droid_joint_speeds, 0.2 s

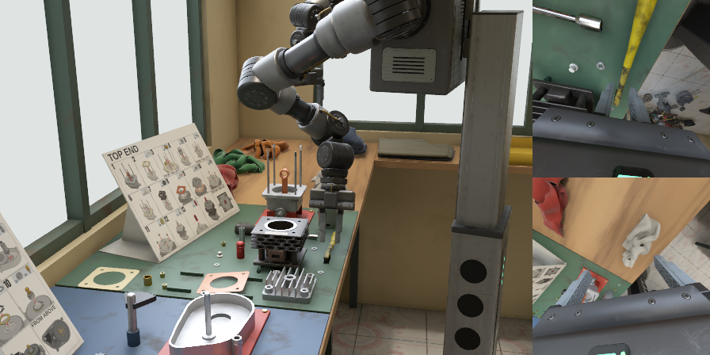R joints 106 40 -124 110 -64 4 7, 490 -310 1089, 0 0 -100, -50 -86 0, 110. L joints 66 -7 -139 109 -70 -23 -45, 226 158 846, -7 34 -94, -98 -22 0, 27. Torso joints 922. Base. Camera -275 1542 1435, 42 -86 -28, -90 -44 -1

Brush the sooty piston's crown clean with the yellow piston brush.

[-0.02, -0.01, 0.00, -0.01, 0.01, -0.02, 0.00, 0.00, -0.19, 0.15, 0.07, -0.19, -0.05, -0.14, -0.23, 0.76, 0.009, 0.000, 0.000, 0.00]
